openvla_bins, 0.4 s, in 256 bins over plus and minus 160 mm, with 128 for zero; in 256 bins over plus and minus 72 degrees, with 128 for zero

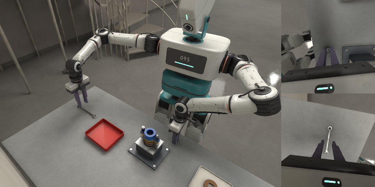R -353 56 1114, -1 78 63, 61 -50 62, 35. L 185 248 974, -1 77 64, -55 53 -65, 16. Base. Camera 1671, 1 -78 -63

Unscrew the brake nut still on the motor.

128 128 128 128 128 128 70 128 123 124 128 128 128 54 128 128 128
